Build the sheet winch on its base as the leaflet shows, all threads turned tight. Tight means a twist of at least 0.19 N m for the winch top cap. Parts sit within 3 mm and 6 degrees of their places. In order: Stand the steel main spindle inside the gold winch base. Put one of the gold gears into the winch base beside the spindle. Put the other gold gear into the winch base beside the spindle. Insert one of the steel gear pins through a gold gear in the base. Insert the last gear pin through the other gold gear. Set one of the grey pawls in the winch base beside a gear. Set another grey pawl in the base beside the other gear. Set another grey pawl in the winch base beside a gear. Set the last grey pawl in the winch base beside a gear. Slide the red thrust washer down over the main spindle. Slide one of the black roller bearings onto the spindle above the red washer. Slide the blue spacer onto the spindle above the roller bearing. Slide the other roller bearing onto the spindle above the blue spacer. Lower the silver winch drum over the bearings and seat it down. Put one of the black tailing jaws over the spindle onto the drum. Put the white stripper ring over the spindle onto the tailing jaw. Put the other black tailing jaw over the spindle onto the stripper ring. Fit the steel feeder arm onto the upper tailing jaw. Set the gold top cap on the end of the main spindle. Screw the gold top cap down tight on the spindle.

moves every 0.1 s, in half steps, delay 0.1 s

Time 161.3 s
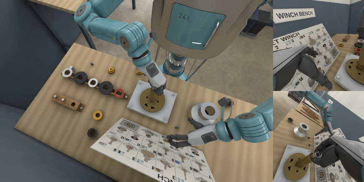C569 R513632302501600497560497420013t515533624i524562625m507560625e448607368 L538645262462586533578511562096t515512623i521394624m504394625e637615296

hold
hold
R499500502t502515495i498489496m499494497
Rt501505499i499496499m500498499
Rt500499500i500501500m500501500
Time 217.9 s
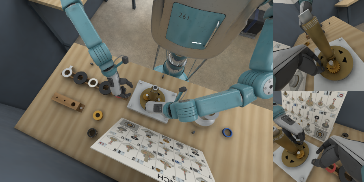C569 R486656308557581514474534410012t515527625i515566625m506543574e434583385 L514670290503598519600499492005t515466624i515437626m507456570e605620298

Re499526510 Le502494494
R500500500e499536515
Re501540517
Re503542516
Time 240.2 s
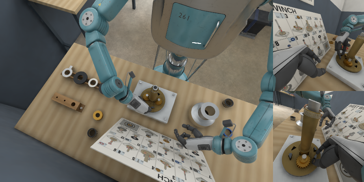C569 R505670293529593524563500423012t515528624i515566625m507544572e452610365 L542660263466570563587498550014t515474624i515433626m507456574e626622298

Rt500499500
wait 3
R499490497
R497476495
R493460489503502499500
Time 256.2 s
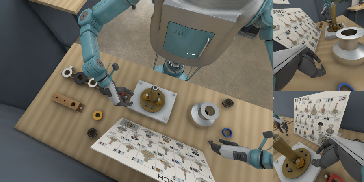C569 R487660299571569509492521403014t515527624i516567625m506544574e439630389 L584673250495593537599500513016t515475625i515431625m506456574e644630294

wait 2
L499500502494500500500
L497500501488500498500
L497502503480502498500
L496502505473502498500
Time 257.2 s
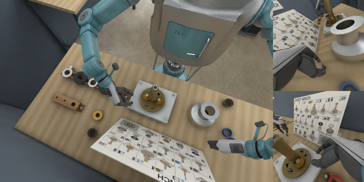C569 R487660299572569509492521403014t515527624i516567625m506544574e439630389 L583674250499599511599500511016t515475625i515431625m506456574e653630299

L493508508467504498500
L494512506472502497500
L496520505482502498500
L499524502490500499500
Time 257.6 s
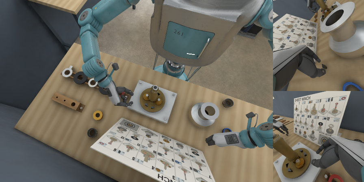C569 R487660299572569509492521403014t515527624i516567625m506544574e439630389 L581675251501599487600500509016t515475625i515431625m506456574e658630303

L500518500
hold
hold
hold
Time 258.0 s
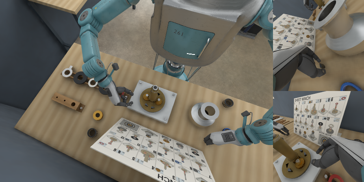C569 R487660299571569509492521403014t515527624i516567625m506544574e439630389 L581679251502598483600500509016t515475625i515431625m506456574e659631304

hold
Lt500494500i500505500
hold
Lt500494500i500505500
Lt500495500i500505500
Lt500495500i500505500
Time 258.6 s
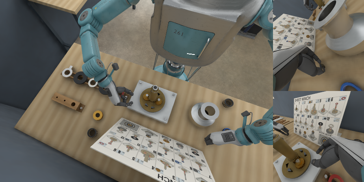C569 R487660299571569509492521403014t515527624i516567625m506544574e439630389 L581679251502599483600500509009t515470625i516436626m506456574e659631304

Lt500495500i500505500
Lt500497499i500503499
Lm500500498
Lm500500497
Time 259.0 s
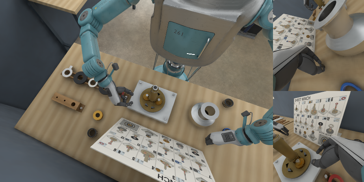C569 R487660299571569509492521403014t515527624i516567625m506544574e439630389 L581679251502599483600500509005t515467625i515438626m506456574e659631304

hold
Lm500500498
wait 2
L497484503500504500500
L490468511501508498500
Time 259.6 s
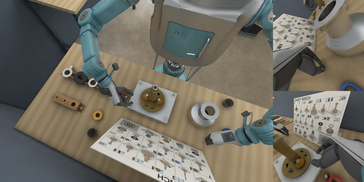C569 R487660299571569509492521403014t515527624i516567625m506544574e439630389 L581679251502599483600500508005t515468625i515438625m506456571e659631304

L472460527499522496500
L454462546501536492500
L435462565498550487500
L422460578497560484500
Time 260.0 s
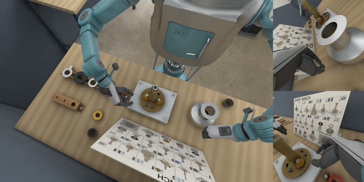C569 R487660299571569509492521403014t515527624i516567625m506544574e439630389 L574671258503598482599495489005t515468625i515438625m506456571e656630301

L413460585495566484500
L410460589494566485500
L410466590494560487500
L409474592493552489500
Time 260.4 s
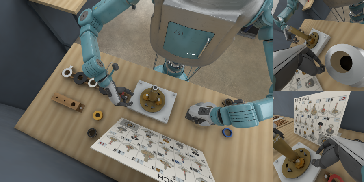C569 R487660299571569509492521403014t515527624i516567625m506544574e439630389 L558663273504597477586485451005t515468625i515438625m506456571e640631292

L408484594494542492500
L406492596496530494500
L409502592497518497500
L416510584498510499500
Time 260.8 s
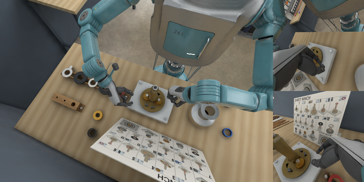C569 R487660299571569509492521403014t515527624i516567625m506544574e439630389 L536659295502596471563476427005t515468625i515438625m506456571e617631288

L432514568
L449514553
L469518532
L482522515
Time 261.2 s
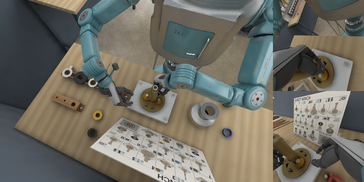C569 R487660299571569509492521403014t515527624i516567625m506544574e439630389 L523662309502595470561475425005t515468625i515438625m506456571e601633291

L494522506
L499518502
hold
L500504500
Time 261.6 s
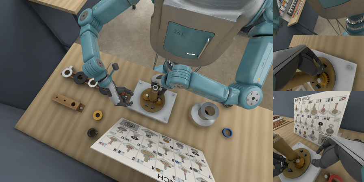C569 R487660299571569509492521403014t515527624i516567625m506544574e439630389 L522666310502595470561475425005t515468625i515438625m506456571e599635292

hold
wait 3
L501502498503502499500
L501506498
L501506498501502498500
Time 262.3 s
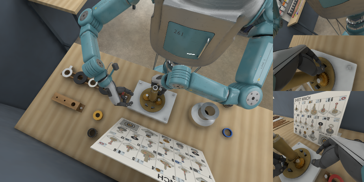C569 R487660299571569509492521403014t515527624i516567625m506544574e439630389 L522667310502596471561476424005t515468625i515438625m506456571e599635293

L502506501501502498500
L502506501
L500508500503500503500
L497504501508500507500
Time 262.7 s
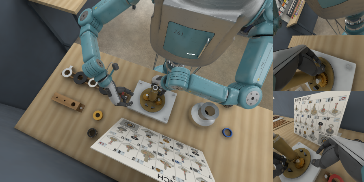C569 R487660299571569509492521403014t515527624i516567625m506544574e439630389 L522668310502596472560476423005t515468625i515438625m506456571e599636293

L499500502515500511500
L501500498520500517500
L504502495520500517500
L506502494518500514500
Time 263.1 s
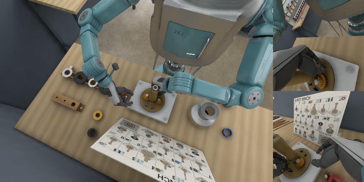C569 R487660299572569509492521403014t515527624i516567625m506544574e439630389 L521669310497598479561486422005t515468625i515438625m506456571e604639294

L504504495511500510500
L501504498505500504500
L501502498
hold
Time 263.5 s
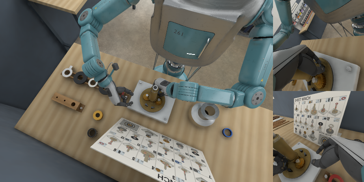C569 R487660299572569509492521403014t515527624i516567625m506544574e439630389 L522669310487599490562500421005t515468625i515439625m506456571e608641295

hold
hold
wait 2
R491504510496504501500t500494500i499506500 Lt500498500i500501500
R481508521491506501500t500489500i499511500 Lt501500500i500501500
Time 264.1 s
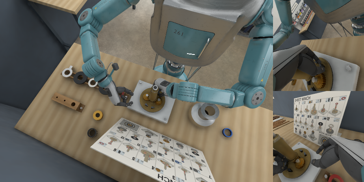C569 R487660299571569509492521403014t515527624i516567625m506544574e439630389 L522669309488599490562500421005t515468625i515439625m506456571e608641295

R465514535488510505500t500484500i499516500 Lt500501500i500499500
R456520545485514508500t500485500i500514500 Lt500502500i500498500
R450524551482516509500t500490500 Lt500502500i500497500
R450522551482516509500 L501498503t500503500i500497500
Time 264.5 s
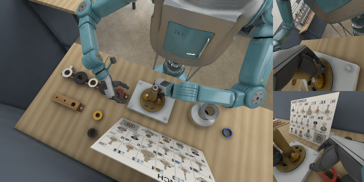C569 R479663306569572496483511402039t515510624i515584626m506544574e436627401 L522669309488599490562500421008t515469625i515437626m506456571e608641295

R459520541485512508500 L503482505t500505500i500496500m500500501
R471520531489508507500 L504466508t500503500m500500502
R484520516 L511456512501494498500
R494522506499502502500 L519458513503488497500m500500502
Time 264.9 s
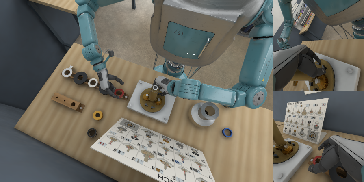C569 R471668314564575483475500403043t515507624i515586626m506544574e435620415 L523665311488599490562500421014t515473625i516433626m506456572e608640294

R499516502 L531468502505476491500
L538480485509462486500
L547488473513450481500
L552492464515442480500
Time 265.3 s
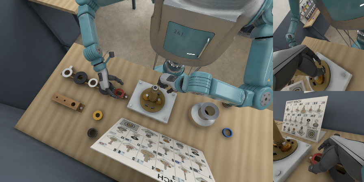C569 R471670314564575483474500403043t515507624i515586626m506544574e435620416 L529659311495600492574498433014t515473625i516433626m506456574e612638292

L547492459519436481500
L538492455521434482500
L524492451522434484500
L512492449523434488500
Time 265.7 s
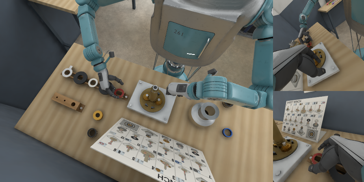C569 R471670314564575483474500403043t515507624i515586626m506544574e435620416 L539657303510599506596493471014t515474625i516433626m506456574e621637292

L501494446526434492500
L491492444525434493500
L479492443527434496500
L469492441525436500500
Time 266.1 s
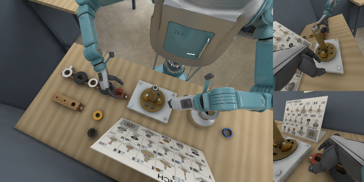C569 R471670314564575483474500403043t515507624i515586626m506544574e435620416 L539655291507595532596486523014t515474625i516433626m506456574e624636292

L467494447522442503500
L472496455518452504500
L481498469511464504500
L487498481508476502500
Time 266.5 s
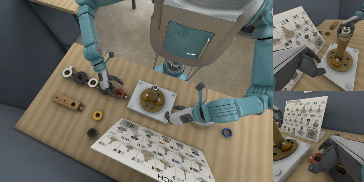C569 R471670314564575483474500403043t515507624i515586626m506544574e435620416 L532654281490588546581481555014t515474625i516433626m506456574e621637292

L492498491504488501500
hold
hold
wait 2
R500508494
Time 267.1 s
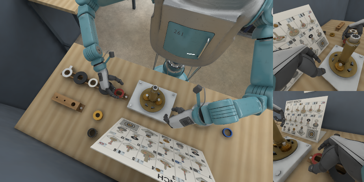C569 R471670314564575483474500403043t515507624i515586626m506544574e435620416 L531653280485587547577480561014t515474625i516433626m506456574e620637292

R497516489
R497526489
R498532493
R499530497
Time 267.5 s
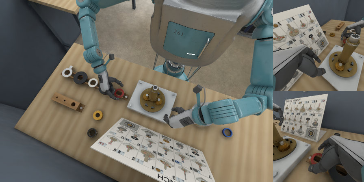C569 R470673312564575483474500403043t515507624i515586626m506544574e436623414 L531653280485587547577480561014t515474625i516433626m506456574e620637292

R500522500
R500512500
hold
hold
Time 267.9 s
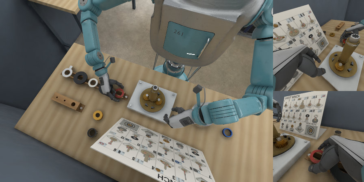C569 R470678312564575483474500403043t515507624i515586626m506544574e437626413 L531653280485587547577480561014t515474625i516433626m506456574e620637292

hold
Rt500506500i500496500
hold
Ri500496500
Rt500504500i500495500
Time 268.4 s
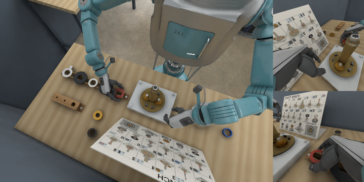C569 R470678312564575483474500403036t515512624i515582626m506544574e437626413 L531653280485587547577480561014t515474625i516433626m506456574e620637292

Ri500495500
Rt500503500i500495500
Rt500503500i500495500
Rt500504500i500495500
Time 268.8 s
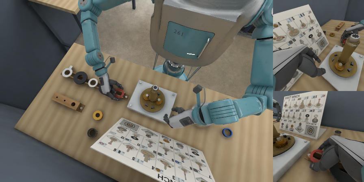C569 R470678312564575483474500403030t515515624i515577626m506544574e437626413 L531653280485587547577480561014t515474625i516433626m506456574e620637292

Rt501504500i500494500
Rt501502500i500497500
Rt500503499i500497499m500500498
Rt500505499i500495499m501500497
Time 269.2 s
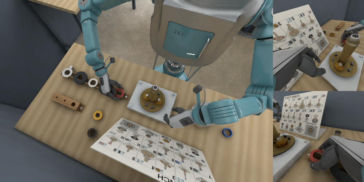C569 R470678312564575483474500403028t515516625i515575626m506544574e437626413 L531653280485587547577480561014t515474625i516433626m506456574e620637292

hold
Rm500500497
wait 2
R503484499
R505466497500498500500
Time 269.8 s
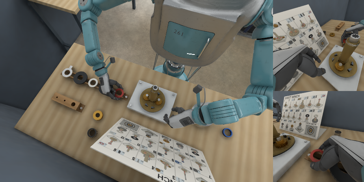C569 R470678312564575483474500403026t515517624i515573625m506544569e437626413 L531653280485587547577480561014t515474625i516433626m506456574e620637292

R518446495500492500500
R534432492500486500500
R549420486498482499500
R556414484500478500500
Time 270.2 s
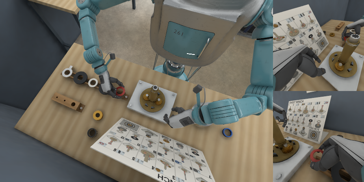C569 R473670311564575486478500402026t515517624i515573625m506544569e435623412 L531653280485587547577480561014t515474625i516433626m506456574e620637292

R560412484500476500500
R560412484500476500500
R562414484501476498500e500498437
R562414482501476498500
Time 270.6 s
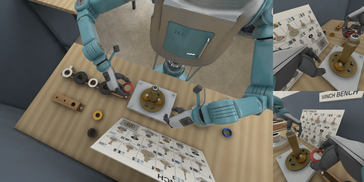C569 R486650308565576497495500400026t515517624i515573625m506544569e435624403 L531653280486587547577480561014t515474625i516433626m506456574e620637292

R565418481500476500500
R567424482500476500500
R564442483500476500500
R562464482498478499500
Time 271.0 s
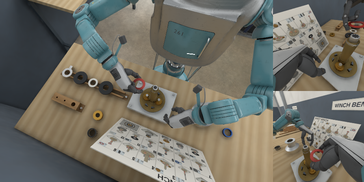C569 R500632305565576509513500401026t515517624i515573625m506544569e436623387 L531653280486587547577480561014t515474625i516433626m506456574e620637292

R557492485499482497500
R551514487501486498500
R533528490500490500500
R518532495
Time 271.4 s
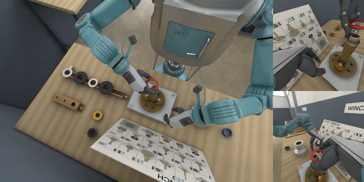C569 R512629302564575518527500404026t515518624i515573625m506544569e441624374 L531653280486587547577480561014t515474625i516433626m506456574e620637292

R507528498
R502520501 L500500500
R500510500500500500500
Rt499504500m500500499
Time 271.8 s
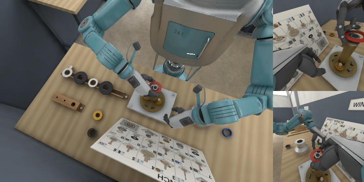C569 R515635302563575519529500404026t515518624i515573625m506544569e442627374 L531653280485587547577480561014t515474625i516433626m506456574e620637292

hold
hold
hold
R500502500501500504500
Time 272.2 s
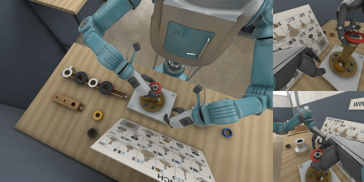C569 R515635302563575519529500404025t514518624i515573625m506544568e442627374 L531653279485587547577480561014t515474625i516433626m506456574e620637292

R500506500501500509500
R502508501501498509500
R502510501502498507500
hold
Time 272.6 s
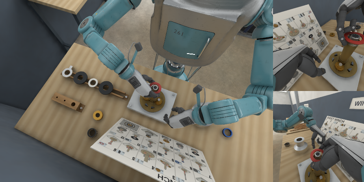C569 R515636302559578520529502404025t514518624i515573625m506544568e442626373 L531653279485587547577480561014t515474625i516433626m506456574e620637292

hold
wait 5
R501500498502500501500
R503500499504500501500
hold
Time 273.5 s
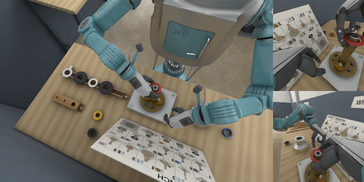C569 R515637302558579521530503405025t514518624i515573625m506544568e443626372 L531653280485587547577480561014t515474625i516433626m506456574e620637292

hold
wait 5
R497502501
hold
hold
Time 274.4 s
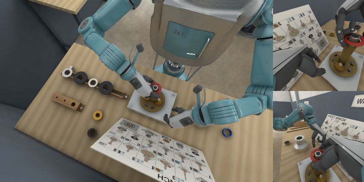C569 R515637302558579522530505405025t514518624i515573625m506544568e443626371 L531653279485587547577480561014t515474625i516433626m506456574e620637292

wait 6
R502500501
hold
R502500501503502499500
hold
R500500500500500500500
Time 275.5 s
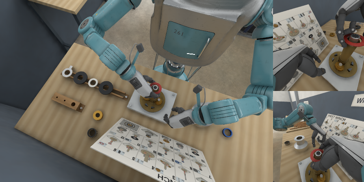C569 R515637302558578522529505404025t514518624i515573625m506544568e443626371 L531653279485587547577480561014t515474625i516433626m506456574e620637292

hold
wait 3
R498502499
R498504499499500502500t502504500
R500506500
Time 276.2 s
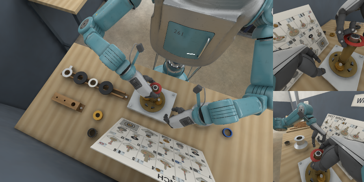C569 R515637302558578522529505404025t514518624i515573625m506544568e443626372 L531653279485587547577480561014t515474625i516433626m506456574e620637292

R500506500
hold
Rt499503500
hold
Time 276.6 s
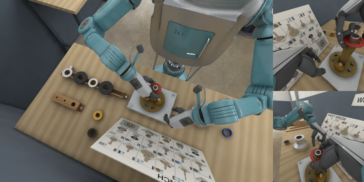C569 R515639302557579522529505404025t515518624i515573625m506544568e443626372 L531653279485587547577480561014t515474625i516433626m506456574e620637292

hold
hold
hold
hold
R500514500
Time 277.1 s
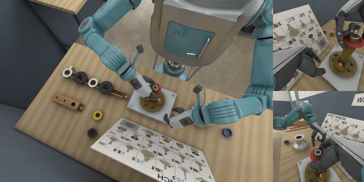C569 R515639302557579522529505404026t514518625i515573625m506544568e443626372 L531653279485587547577480561014t515474625i516433626m506456574e620637292

R500530500
R500550500
R500564500499500502500
R500574500
